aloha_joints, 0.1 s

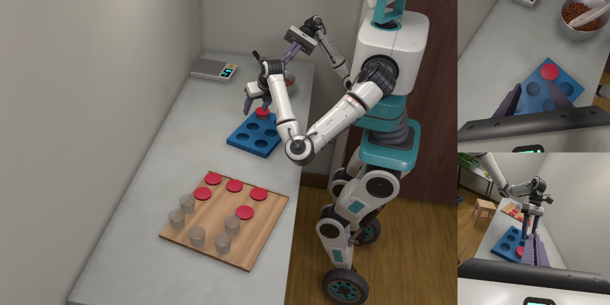R joints 16 5 6 122 -100 96 115, 415 -39 224, 18 95 -24, 91 -8 40, 3. L joints 40 40 -34 121 -120 95 7, 464 148 101, 31 -31 -90, -72 -69 -1, 68. Torso joints 359. Base. Camera 11 1566 1091, 29 -72 -63, -93 -37 1
[0.690, 0.695, -0.593, 2.107, -2.100, 1.665, 0.119, 0.53, 0.284, 0.089, 0.105, 2.133, -1.739, 1.667, 2.005, 0.03, 0.359, 0.000, 0.000, 0.000]

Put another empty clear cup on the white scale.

[0.612, 0.811, -0.502, 2.135, -2.099, 1.620, 0.186, 0.53, 0.284, 0.089, 0.104, 2.134, -1.740, 1.667, 2.006, 0.00, 0.359, 0.000, 0.000, 0.000]
